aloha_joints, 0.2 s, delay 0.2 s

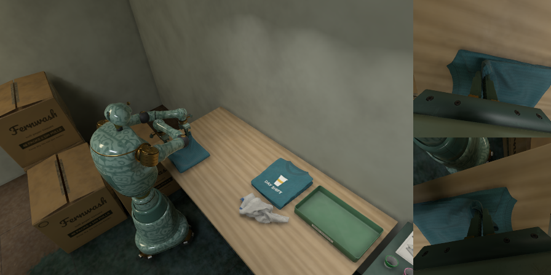R joints 71 -3 -86 86 107 -121 144, 373 72 86, -4 -8 -100, 26 96 -9, 5. L joints 76 4 -77 54 102 -102 -115, 560 20 84, -3 -7 -100, -26 -96 8, 6. Torso joints 345. Base. Camera -388 -1251 1428, 50 55 -67, 64 -76 -14
[1.321, 0.064, -1.341, 0.942, 1.785, -1.784, -2.010, 0.05, 1.239, -0.047, -1.509, 1.509, 1.872, -2.105, 2.515, 0.05, 0.345, 0.000, 0.000, 0.000]

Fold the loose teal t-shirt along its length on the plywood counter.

[1.259, 0.094, -1.315, 0.886, 1.728, -1.689, -2.146, 0.06, 1.182, -0.162, -1.531, 1.294, 1.785, -2.064, 2.413, 0.05, 0.345, 0.000, 0.000, 0.000]
